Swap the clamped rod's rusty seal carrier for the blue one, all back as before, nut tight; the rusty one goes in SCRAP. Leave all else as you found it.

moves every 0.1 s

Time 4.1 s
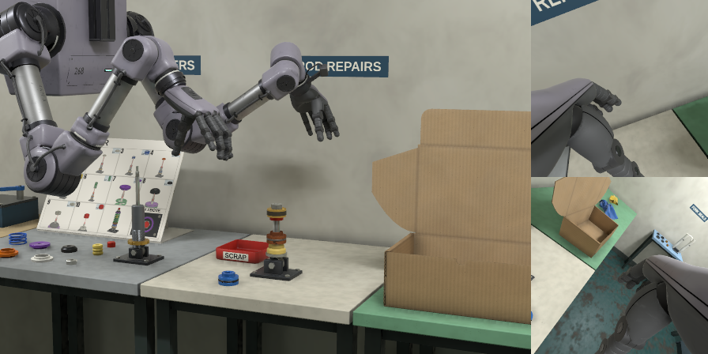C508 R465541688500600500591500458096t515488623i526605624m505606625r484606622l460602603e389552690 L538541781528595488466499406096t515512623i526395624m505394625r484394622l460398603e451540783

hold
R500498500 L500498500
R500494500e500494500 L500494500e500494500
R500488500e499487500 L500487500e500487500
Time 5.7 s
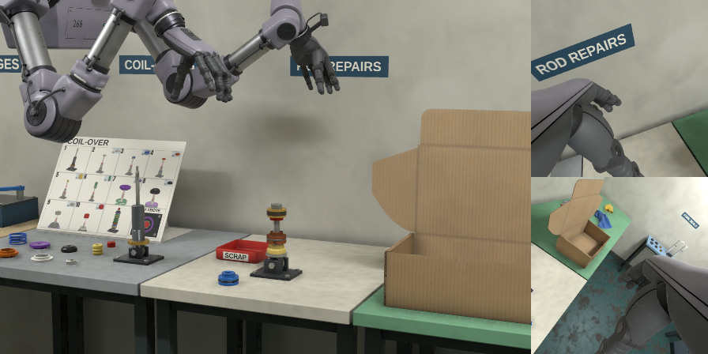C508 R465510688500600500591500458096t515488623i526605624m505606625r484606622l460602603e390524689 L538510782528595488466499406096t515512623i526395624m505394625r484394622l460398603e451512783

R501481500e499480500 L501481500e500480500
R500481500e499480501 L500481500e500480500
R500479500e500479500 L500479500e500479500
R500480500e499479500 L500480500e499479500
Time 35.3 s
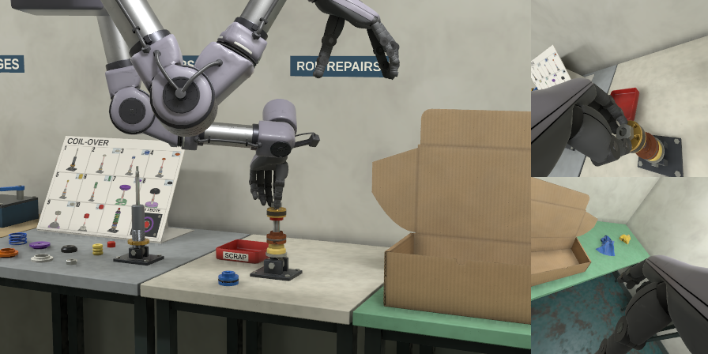C508 R533498608500600500600500509096t515488623i526605624m505606625r484606622l460602603e466509572 L505575739501600500529499404016t514469624i522436625m505440625r488443622l470441609e430521696

L501499501500447501500t501495499i500503500m500501500
L501499501500454501500t501500500i500499500m500499500
L501499502500490501500t501500500r500499500l500499500
L500500502500530501500t501500500i500499500m500499500r500498500l500498500
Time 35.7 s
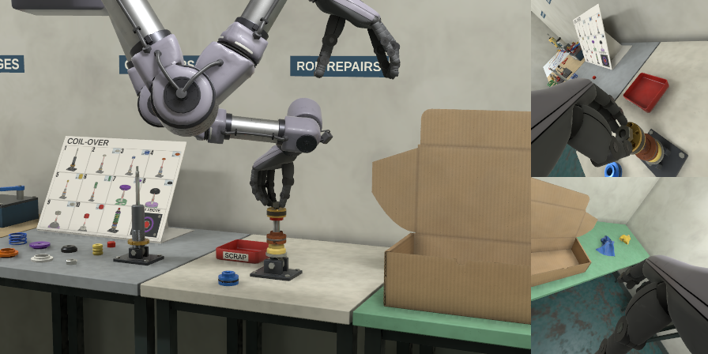C508 R534498608500600500600500509096t515488623i526605624m505606625r484606622l460602603e466509572 L506575739500600500560500420021t514472624i522435625m505438626r488442622l469441609e444517699

L499501500500550500500t501500500i500498500
L499500500500553500500t500502499i500496500m500498499r500496500l499496500
L500500501500554500500t500505499i501494500m500492499r499493500l498492500
L500500501500554500500i500496500m500491499r499490500l498491500
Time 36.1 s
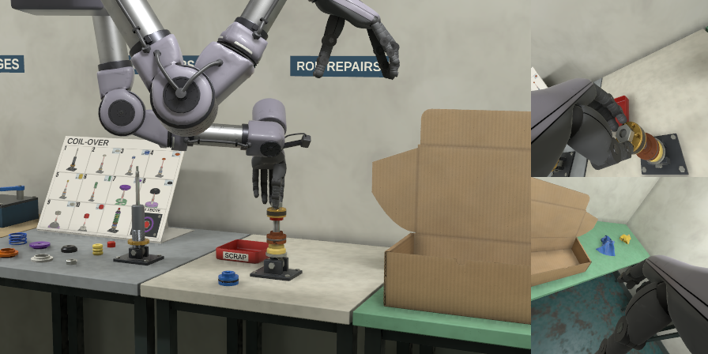C508 R533498608500600500600500509096t515488623i526605624m505606625r484606622l460602603e466509572 L505575739499600500485500401029t514475624i523430625m505433625r488436622l468435609e425522696

L499500501500553499500t500503500m500494500r499492500
L499500501500553499500i500501500m500499501l499496500
L500500501500553499500t501500501
L501500500499553499500
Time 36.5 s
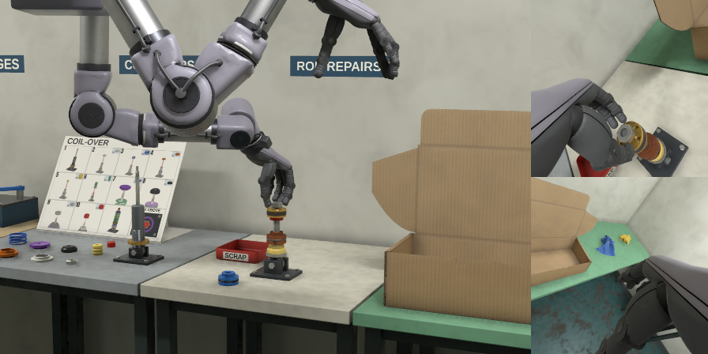C508 R533498608500600500600500509096t515488623i526605624m505606625r484606622l460602603e466509572 L505575740499600501419500441032t515477624i523430625m505430625r487430622l467429609e408523704

L500500500499554500500
L500500501499553500500
L501500500499553500500
L501500500498554500500
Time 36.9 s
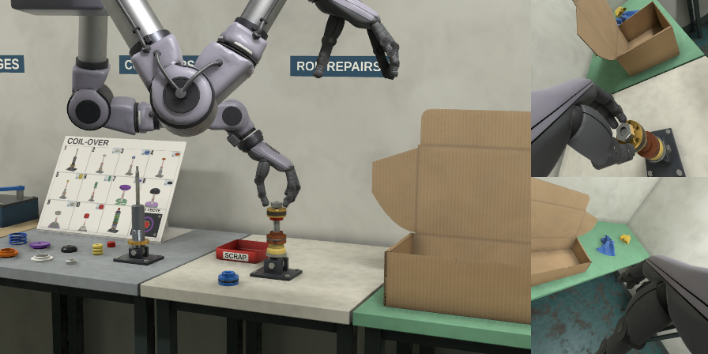C508 R533498608500600500600500509096t515488623i526605624m505606625r484606622l460602603e466509572 L505575740500600502401500516031t515477624i522431625m505430625r487430622l467429609e403519725

L501500500498553500500
L501499501498554500500
L501499500498555501500
L501499499499554501500
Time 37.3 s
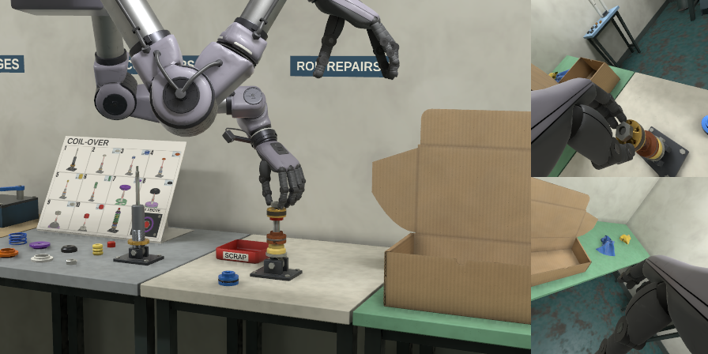C508 R533498608500600500600500509096t515488623i526605624m505606625r484606622l460602603e466509572 L506575740501600502443499582031t515477624i522431625m505430625r487430622l467429609e415514741

L501499499499554501500
L500499499499554501500t500498500i500501500m500502500r500502500l500501500
L501498499499554502500t500495500i500505500m500505500r500505500l501505500
L501498498499551502500t500495500m500505500r500505500
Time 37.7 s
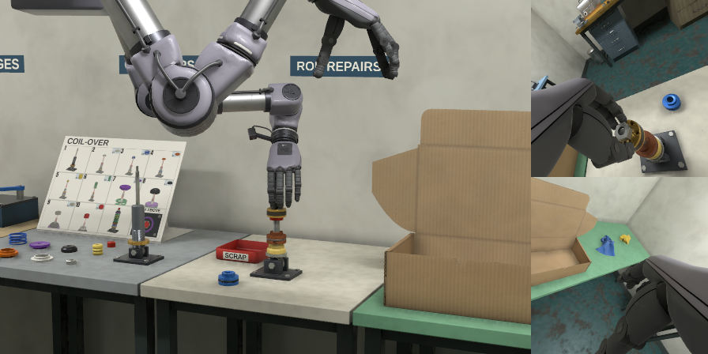C508 R533498608500600500600500509096t515488623i526605624m505606625r484606622l460602603e466509572 L506575740502600501518499598026t515474625i522432626m505433626r487433622l467432609e437513737

L500498498499531502500t500495500i500499500m500505500r500505500l501505500
L499499499499513502500t500495500m500505500r500505500l501504500
Lt500496499i500503499m500501499r500505500l501505500
Lt501489497i499509499m500502499
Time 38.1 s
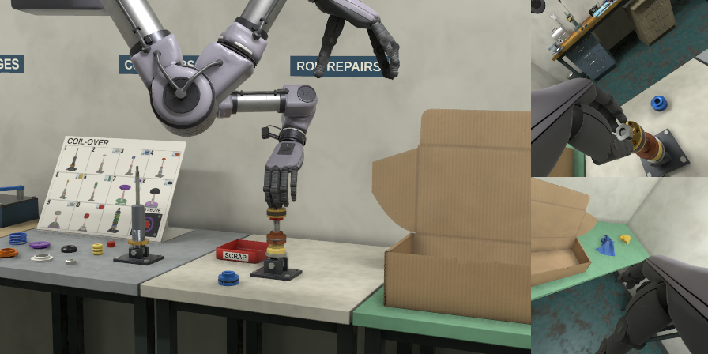C508 R533498608500600500600500509096t515488623i526605624m505606625r484606622l460602603e466509572 L506575740500600500537500593021t515471625i522433625m505436625r488439622l469438609e446511733

L500500500500496501500t502485495i499511498m500503498
L500500500501478500500
L499500500501458500500t502487496
L499500501500448500500
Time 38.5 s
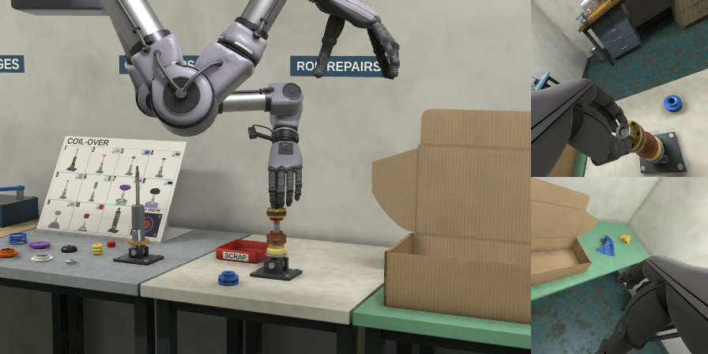C508 R533498608500600500600500509096t515488623i526605624m505606625r484606622l460602603e466509572 L506575740500600501497499600018t514469624i522435625m505437625r488440622l469439609e437513737

L499500500499445499500t503485495i499509497m500503499
L499500500499446499500t503484495i499511497m500504499
L499500500499445499500t503482494
L500500500500446499500t503482494i499513496m500505498r500501500l500501500
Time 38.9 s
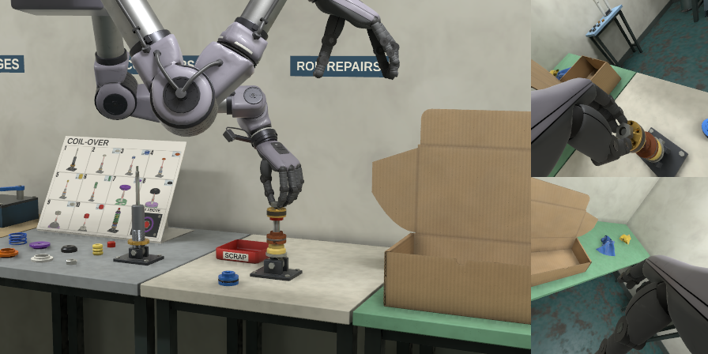C508 R533498608500600500600500509096t515488623i526605624m505606625r484606622l460602603e466509572 L505575740499600500425499567017t515468624i522435625m505438625r488440622l469439609e415514741

L500500499500446499500t503481494r500502500l500502500
L500500499500447499500
L500499500501447499500
L500499500501446500500
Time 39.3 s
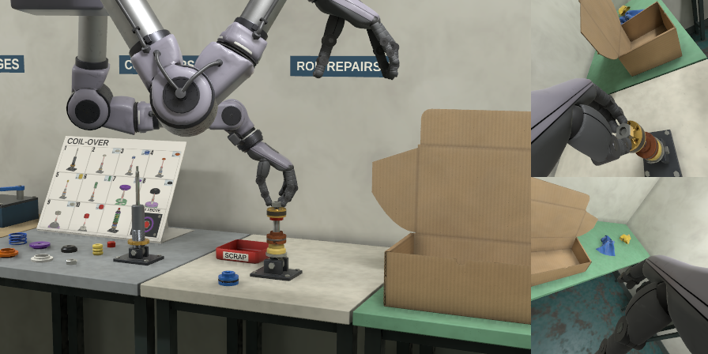C508 R533498608500600500600500509096t515488623i526605624m505606625r484606622l460602603e466509572 L505575740499600499400499494017t514468624i522435625m505438624r488442622l469441609e403519725

L501500500501446500500
L501500500502446500500
L501499500502445500500
L501500500501446500500
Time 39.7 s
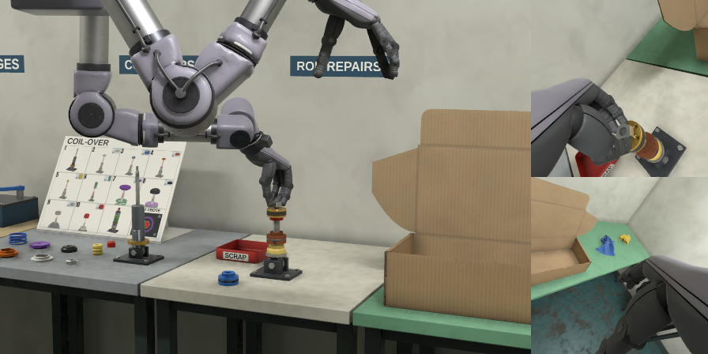C508 R533498608500600500600500509096t515488623i526605624m505606625r484606622l460602603e466509572 L505575739500600499435499424017t514469624i522435625m505438624r488442622l469441609e408523704

L501500501501446500500
L501499501501446501500
L501499501501446501500
L501499501501446501500
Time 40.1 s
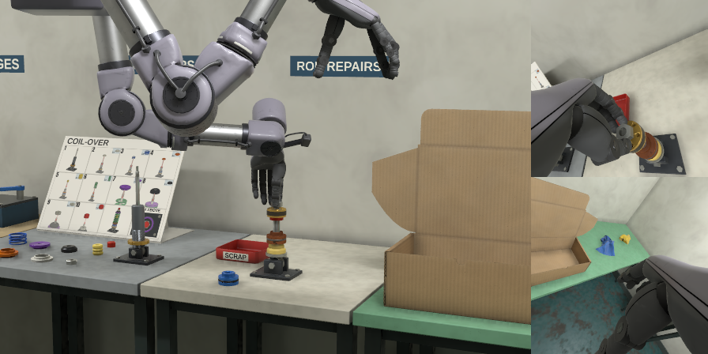C508 R533498608500600500600500509096t515488623i526605624m505606625r484606622l460602603e466509572 L505575739501600499509499400017t514469624i522436625m505439624r488442622l469441609e425522696

L501499501501446501500t503485496i499509498m500502500
L501499502500446502500t501495499i500503499m500501500
L501499502500454502500t501500500i500499500m500500499
L500499502501492501500t501500500m500499500r500499500l500499500
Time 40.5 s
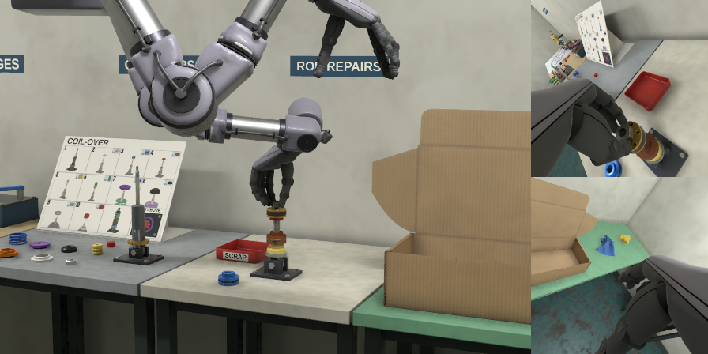C508 R534498608500600500600500509096t515488623i526605624m505606625r484606622l460602603e466509572 L506575739501600500570499428020t513471624i522435625m505437624r488442622l469441609e444517700

L500500501500532501500t501500500i500499500r500498500l500498500
L498501500500552501500t501500500i500498500m500499500
L499500501500556500500t500502499i500497500m500497499r500496500l499496500
L500499501500557500500t500505499i500495500m500494500r499493500l499493500
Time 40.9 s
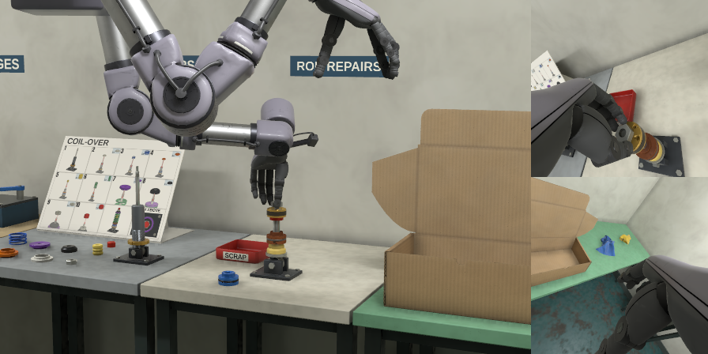C508 R533498608500600500600500509096t515488623i526605624m505606625r484606622l460602603e466509572 L505575739500600499502499400025t514473624i522433625m505435624r488439622l469437609e429521696

L499499501501557500500t501505499r499491500l498491500
L500500501501557499500t501504500i500498500r499492500
L500500501500557499500t501501500
L500499501500557499500r500498500
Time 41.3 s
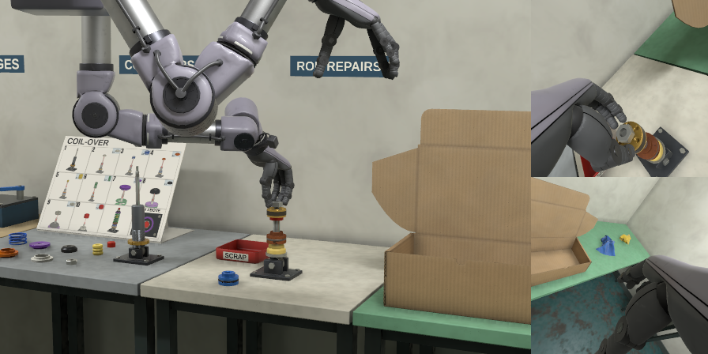C508 R533498608500600500600500509096t515488623i526605624m505606625r484606622l460602603e466509572 L505575740499600500428499431032t515478624i523430625m505431625r487430622l467430609e410523702

L500499501500557499500t500499500
L500500500500557500500
L501500501499556500500
L501500500499557500500
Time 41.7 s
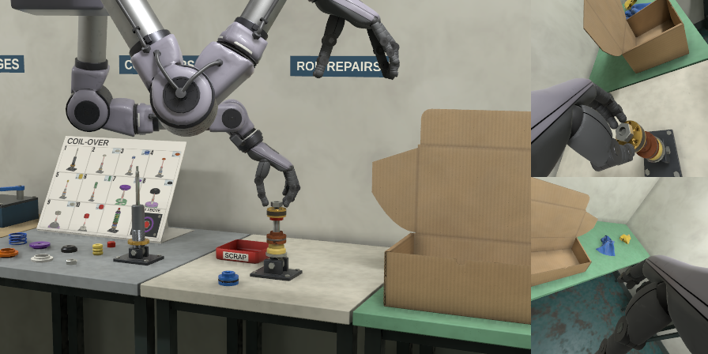C508 R533498608500600500600500509096t515488623i526605624m505606625r484606622l460602603e466509572 L505575740499600501400499507032t515477624i523430625m505431625r487430622l467430609e403520722

L501499501499556500500i500501500r500502500l500501500
L501499500499558500500t500496500i500505500m500504500r500505500l501505500
L502498501498554500500t500493500i499508500r500505500
L501498500498534500500t500491500i500504500r500505500l501505500
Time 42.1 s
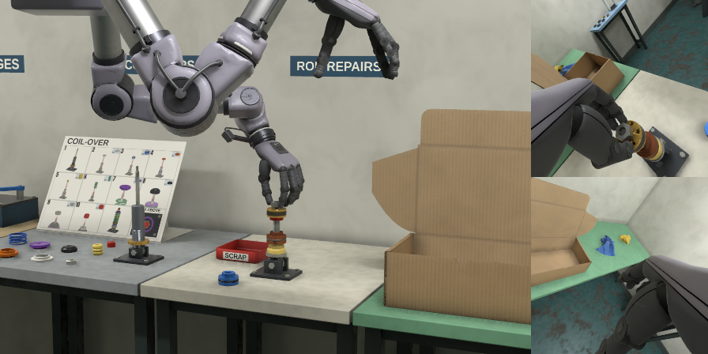C508 R533498608500600500600500509096t515488623i526605624m505606625r484606622l460602603e466509572 L506575740500600501434499575023t515472624i522434626m505434625r488434622l468434609e413514740

Lt500497501i500499500m500504501r500505500l501504500
Lt500502501m500504501
Lt500503500m500504500
L501500500500496500500t501494498i500505499m500500499r500502500l500502500
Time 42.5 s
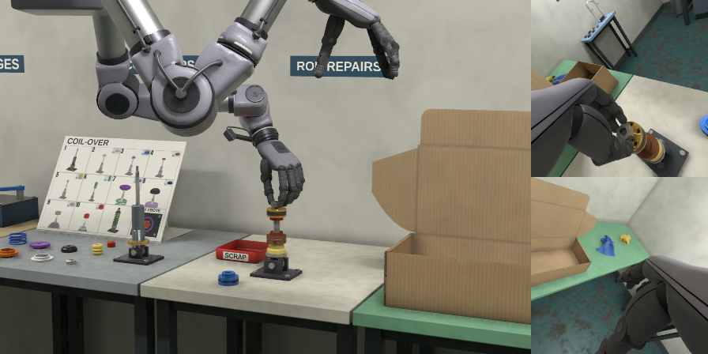C508 R533498608500600500600500509096t515488623i526605624m505606625r484606622l460602603e466509572 L506574740500600500437500578023t515473625i522433625m505437626r488438622l469437609e416514742

L500501500500477500500t501488497i499508499m500500499
L499501499500456500500t501484496i499510498m500501499r500500499l500501500
L498501499500445500500t501488497i499507498r500501500l500501500
L499500499500443499500t503487496i499509497m500502499
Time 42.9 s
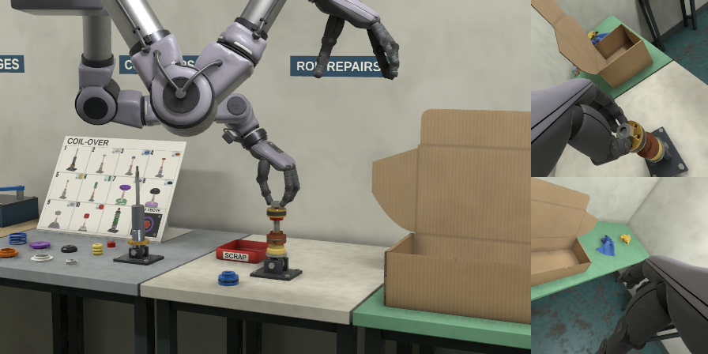C508 R533498608500600500600500509096t515488623i526605624m505606625r484606622l460602603e466509572 L505575740499600500403499525018t514468624i522434625m505437625r488440621l469439609e406517734

L500500499500444499500t504486496i499510497
L501500499501444500500t504483495i499512497m500503499
L501500499501444500500t504481494
L501500499501442500500i499512496
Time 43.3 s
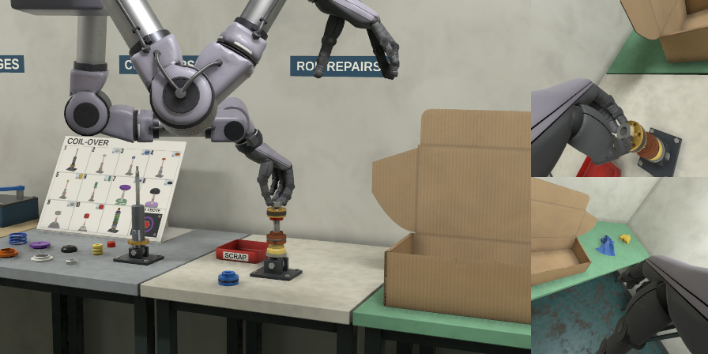C508 R533498608500600500600500509096t515488623i526605624m505606625r484606622l460602603e466509572 L505575740500600499416499446017t514468624i522435625m505438624r488440622l469439609e404522711

L502500499501442500500
L502500499501442500500
L502500500501444500500
L502500501501443501500
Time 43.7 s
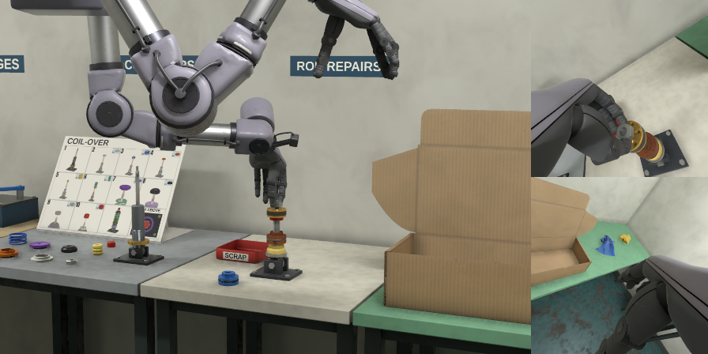C508 R533498608500600500600500509096t515488623i526605624m505606625r484606622l460602603e466509572 L505575739501600499484499401016t514468624i522436625m505439624r488440622l469439609e419522697

L502500501501443501500
L502500501501443501500t504485496i499508498
L502500502501443501500t502495499i500503500m500501500
L502499502500451501500t501500500i500499500m500499500
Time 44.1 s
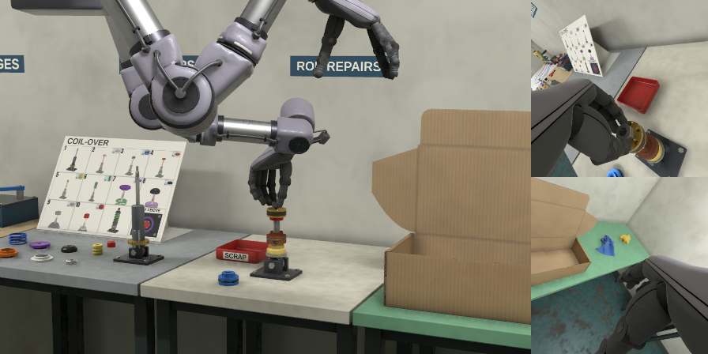C508 R533498608500600500600500509096t515488623i526605624m505606625r484606622l460602603e466509572 L505574739501600500562499421018t513470624i522435625m505438625r488440622l469439609e440519698

L501499502500490501500t501500500r500499500l500499500
L500500502500531501500t501500500i500499500m500499500r500498500l500498500
L498501500500552501500t501500500i500498500
L499500501501557500500t500502499i500496500m500497500r500496500l499496500
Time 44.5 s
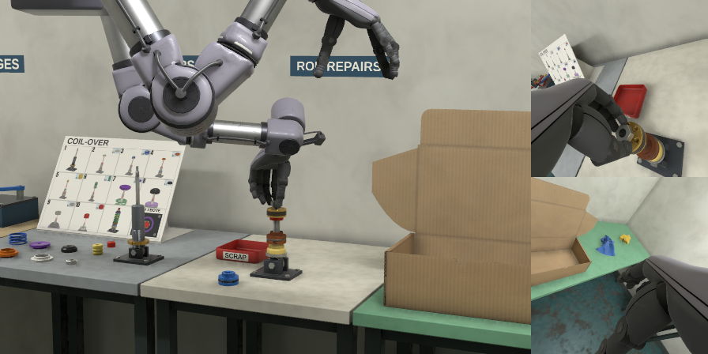C508 R533498608500600500600500509096t515488623i526605624m505606625r484606622l460602603e466509572 L505575739500600499524499403022t514472625i522434625m505436625r488438622l469437609e435520697

L500500501501557500500t501505499i500495500m500494500r499493500l499493500
L500500500500557500500t501505499i500497500m500494500r499492500l499493500
L500500501500558499500t501504500i500499500l499495500
L499500501500558499500t501501500
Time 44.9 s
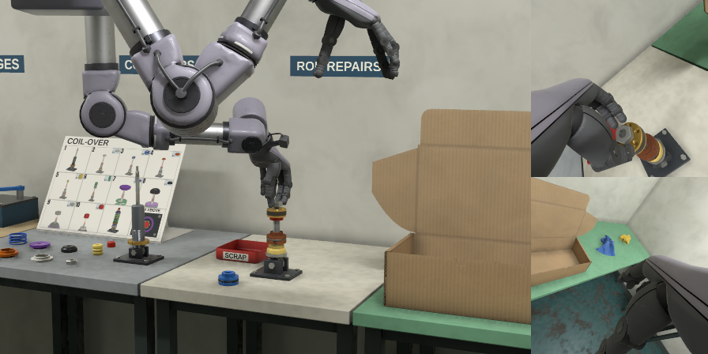C508 R533498608500600500600500509096t515488623i526605624m505606625r484606622l460602603e466509572 L505575740499600500443500418033t515478624i523430625m505430625r487430622l467430609e414523699

L499500500500556499500
L501499500499556499500
L501499500499558499500
L500499501499557500500
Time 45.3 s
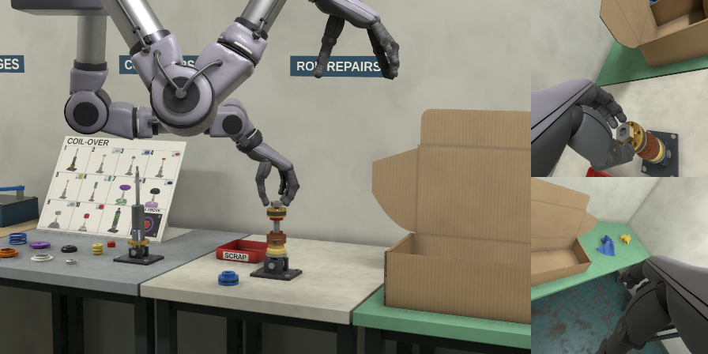C508 R533498608500600500600500509096t515488623i526605624m505606625r484606622l460602603e466509572 L505575740499600501401499488032t515477624i523430625m505430625r487430622l467430609e403521716

L500500500499556500500
L501499500499556499500i500501500m500501500r500502500l500501500
L501499500499558500500t500496500i500504500m500504500r500505500l501505500
L501499500499553500500t500493500i499508500m500508500r500505500
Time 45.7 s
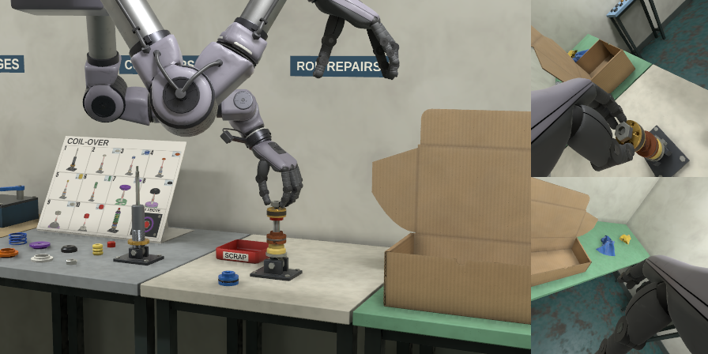C508 R533498608500600500600500509096t515488623i526605624m505606625r484606622l460602603e466509572 L505575740500600502423499564028t515475624i522432625m505432625r487433622l468432609e409515738

L501498499498533500500t500491500i500504500m500504500r500505500l501504500
L500499500498513500500t500498500m500504500r500505500l501504500
Lt500502500m500499500r500505500l501505500
L500500500t501495499i500506499m500501500r500504500
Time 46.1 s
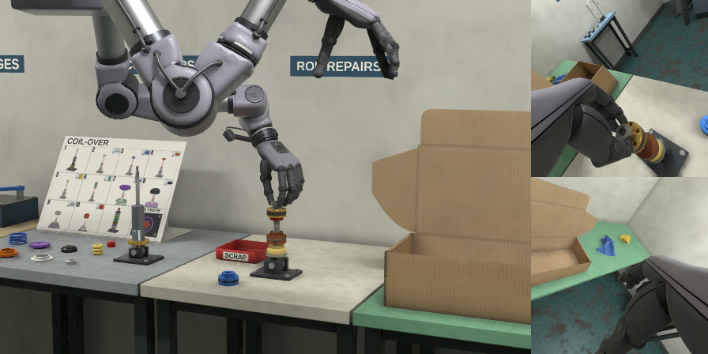C508 R533498608500600500600500509096t515488623i526605624m505606625r484606622l460602603e466509572 L506575740500600500438500578022t515472624i522434625m505436625r488439622l469438609e415514742

L500500500500496500500t501487497i499509498m500503499
L500500500500477500500t501490497i499507498m500502499l500501500
L500500500500456501500t501490497i499508498m500503499r500502500l500502500
L499500499500446500500t502489497i499510497m500503499
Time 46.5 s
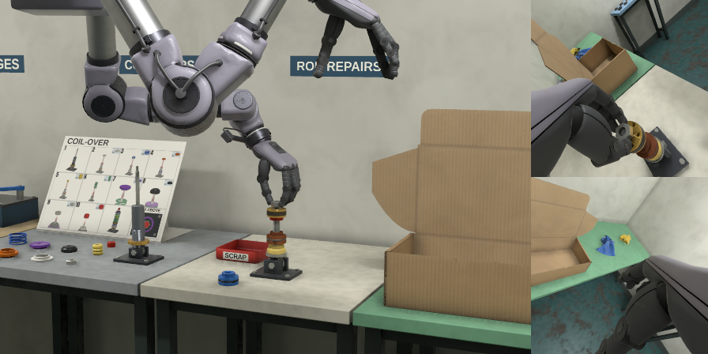C508 R533498608500600500600500509096t515488623i526605624m505606625r484606622l460602603e466509572 L505575740499600500411499545018t515469623i522435625m505437624r488441622l469440609e409515738

L500499499500443499500t502487497i499511497m500504499
L500499500501443499500t502485496i499512497
L501499500501443500500t503483495i499513496m500504499
L501499499501443500500t503482494m500504499
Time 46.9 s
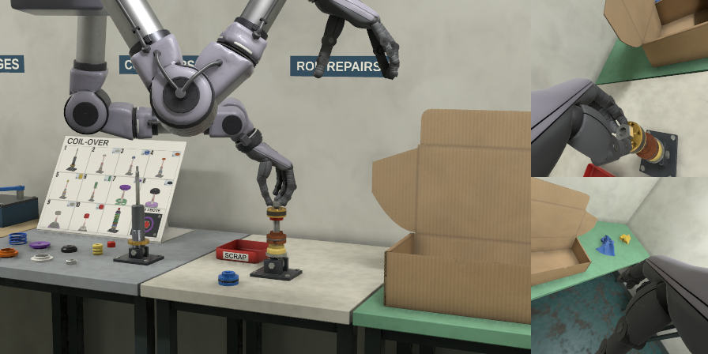C508 R533498608500600500600500509096t515488623i526605624m505606625r484606622l460602603e466509572 L505574740500600499407499463017t514469624i522436625m505438625r488442622l469441609e403521716

L501499500501444500500t503481494i499514496m500505499r500501500l500501500
L501499500501444500500
L501499500501444501500
L501499500501443501500
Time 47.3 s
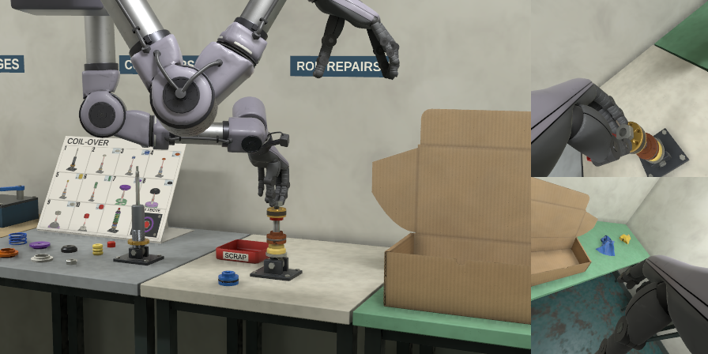C508 R533498608500600500600500509096t515488623i526605624m505606625r484606622l460602603e466509572 L505574739500600499465499407017t514469624i522437626m505439625r488443622l470442609e414523699

L501499500501444501500
L501499501501444501500
L502498501501442501500
L501498501500442501500t504482494i499512496m500503499l500501500
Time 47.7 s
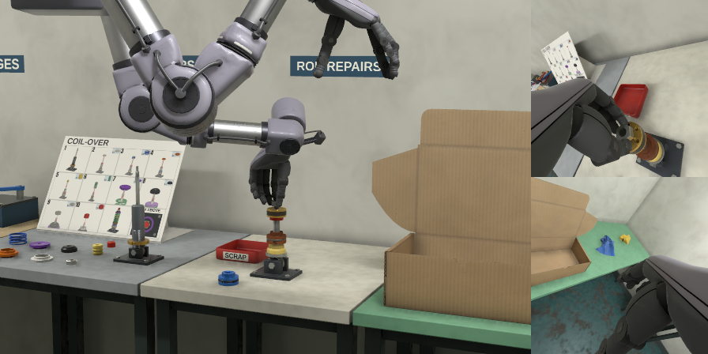C508 R533498608500600500600500509096t515488623i526605624m505606625r484606622l460602603e466509572 L505574739501600500546499411017t514470624i522437626m505439625r488443622l470442609e435520697

L501498501500448501500
L501498501500467502500t504483495i499511496
L501498502500488502500t503484495
hold
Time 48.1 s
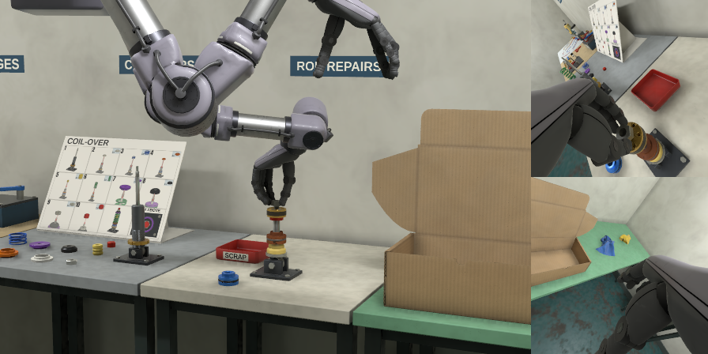C508 R533498608500600500600500509096t515488623i526605624m505606625r484606622l460602603e466509572 L506574739500600500577500436017t514470624i522437626m505439625r488443622l470443609e447516701

hold
L500500501500500500500t504482494i499512496
hold
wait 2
Lt503485496i499510497m500503499
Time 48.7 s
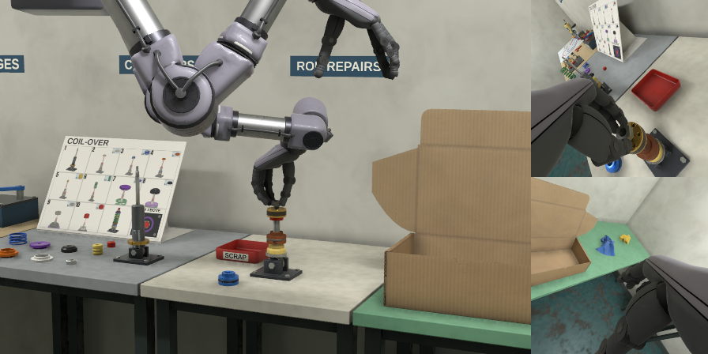C508 R533498608500600500600500509096t515488623i526605624m505606625r484606622l460602603e466509572 L506574739500600500577500436017t515470624i522437626m505439625r488443622l470443609e448516701

Lt501494499i500504499m500501500
Lt500501500i500499500m500499500
Lr500499500l500499500
Li500499500m500499500r500498500
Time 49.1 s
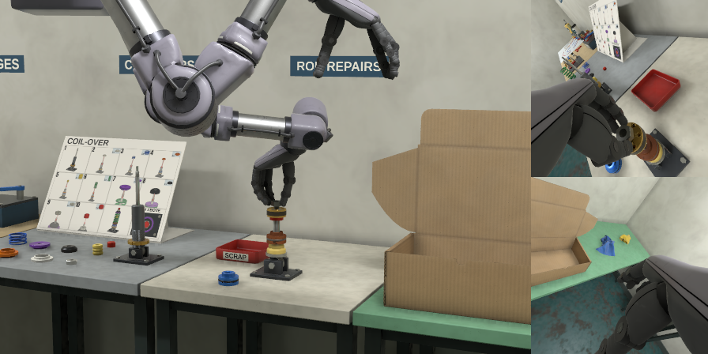C508 R533498608500600500600500509096t515488623i526605624m505606625r484606622l460602603e466509572 L505574739500600500577500436020t514472624i522436626m505438625r488443622l470443609e448516701

Lt501500500i500499500m500499500l500498500
Lt501501500i500498500m500497500r500497500l499497500
Lt501505500i501495500m500492500r499493500l498492500
Lt500506500r499490500l498491500
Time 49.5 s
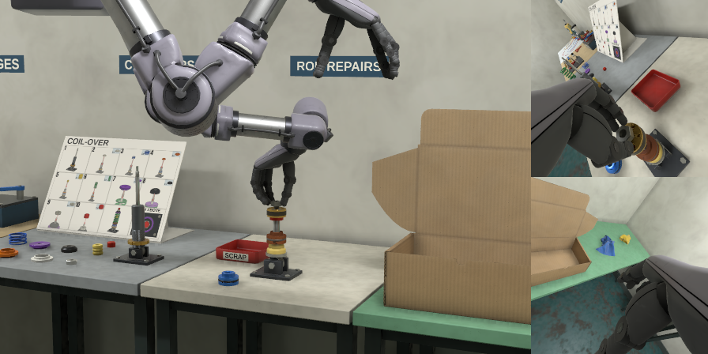C508 R533498608500600500600500509096t515488623i526605624m505606625r484606622l460602603e466509572 L506574739500600500577500436025t515474624i522433626m505434625r488439622l469439609e448516701

Lt500503500r499491500l498491500
Lm500499500
Lt500499500
L500500500500502500500
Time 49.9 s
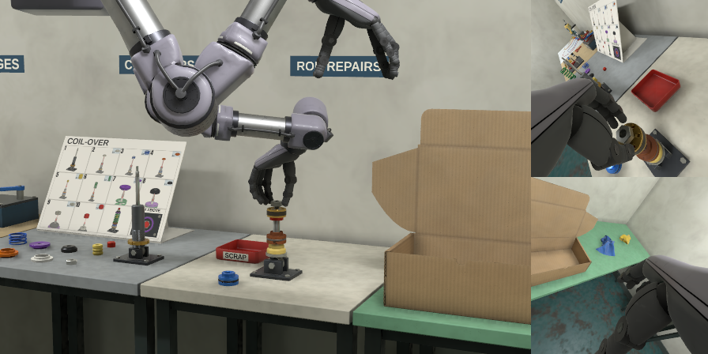C508 R533498608500600500600500509096t515488623i526605624m505606625r484606622l460602603e466509572 L506574739500600500577500436032t515477624i523430626m505430625r487430622l467430609e448516701

L500500500500519500500
L500500500499541500500
L499501500500553500500
L499500500501556500500
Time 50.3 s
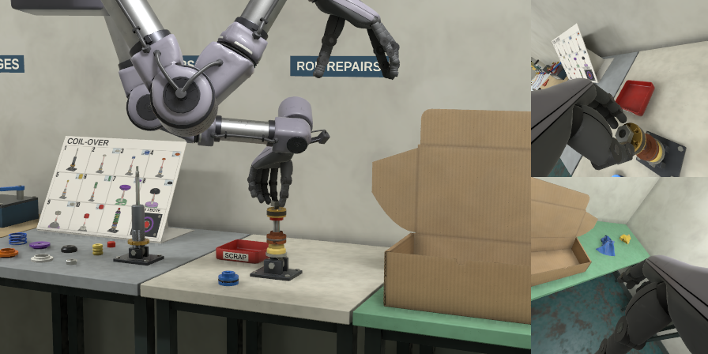C508 R533498608500600500600500509096t515488623i526605624m505606625r484606622l460602603e466509572 L506574740500600499537499407032t515476624i523430626m505430625r487430622l467430609e436520697

L499500500500557500500
L499500500500557499500
L499500501500557499500
L499500500500556499500
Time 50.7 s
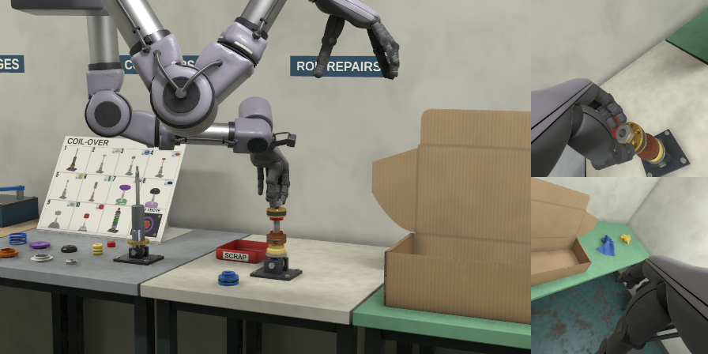C508 R533498608500600500600500509096t515488623i526605624m505606625r484606622l460602603e466509572 L505574739499600499455499411031t515476624i523430626m505430625r487430622l467430609e415523698

L500500501500556499500
L500500501500556499500
L500499501500557499500
L500499500499557499500
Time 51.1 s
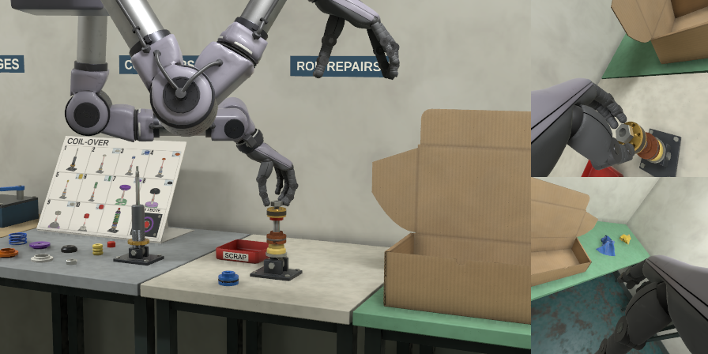C508 R533498608500600500600500509096t515488623i526605624m505606625r484606622l460602603e466509572 L505575740499600501404499473031t515476624i523430626m505430625r487430622l467430609e404521715

L500500500499556499500
L500500501499556500500t500499500i500502500m500501500r500501500l500501500
L500499501499556500500t500495500i499506500m500505500r500505500l501504500
L501498500498555500500m500505500l501505500
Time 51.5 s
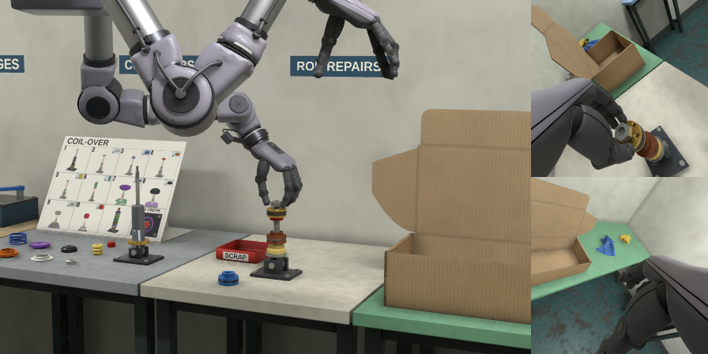C508 R533498608500600500600500509096t515488623i526605624m505606625r484606622l460602603e466509572 L505575740500600502416499554029t515475624i522432626m505431625r487431622l467431609e408516737

L501498500498538500500t500495500i499506500m500505500r500505500l501505500
L501498500t500496500i500501500m500505500r500505500l501504500
L499500500499503500500t500496500l501503500
Lt501494498i500506498m500501499r501506500l501505500
